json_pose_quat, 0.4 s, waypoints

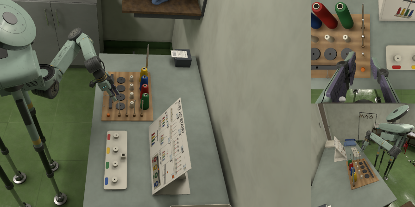R 563 -143 987, 38 -14 -91, -35 -94 0, 32. Base. Camera 230 -1210 2187, 33 58 -74, 91 -41 8
{"arm": {"position": [0.563, -0.143, 0.987], "rotation": [0.037, 0.962, -0.176, 0.204], "gripper": 0.032}, "base": [0.000, 0.000, 0.000]}

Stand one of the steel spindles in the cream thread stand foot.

{"arm": {"position": [0.569, -0.145, 0.971], "rotation": [0.037, 0.963, -0.175, 0.203], "gripper": 0.022}}
